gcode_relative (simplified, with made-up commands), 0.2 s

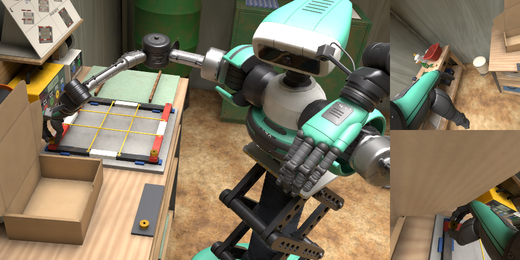R 603 -454 920, -1 0 -100, 44 -90 0, 16, tips 15 33 123, 24 63 125, 6 64 125, -10 43 56, -22 42 51. L 413 323 1268, 0 0 -100, -100 0 0, 96, tips 15 12 123, 21 -106 124, 4 -106 125, -13 -107 122, -28 -104 102. Base. Camera 933 633 1701, -54 -64 -55, -80 59 9

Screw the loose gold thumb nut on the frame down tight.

T1 G91 G1 X-0.6 Y0.0 Z-0.2 A0.0 B0.0 C1.0 S14.2
T1 M100 (thumb) -2.0 -12.2 3.0
T1 M100 (index) 2.0 8.1 2.1
T1 M100 (middle) 0.0 7.1 2.1
